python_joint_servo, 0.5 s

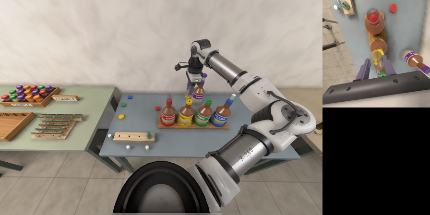R joints 67 101 -80 94 -78 99 -63, 737 -162 1069, 0 1 -100, 100 5 0, 35. Torso joints 674. Base. Head 0 48. Camera 249 0 1463, 67 0 -74, 0 -100 0
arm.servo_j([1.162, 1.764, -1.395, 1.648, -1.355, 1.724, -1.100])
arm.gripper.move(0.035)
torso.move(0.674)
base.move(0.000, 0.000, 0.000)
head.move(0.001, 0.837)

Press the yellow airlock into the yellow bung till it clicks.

arm.servo_j([1.160, 1.750, -1.417, 1.590, -1.382, 1.715, -1.163])
arm.gripper.move(0.026)
head.move(0.000, 0.835)
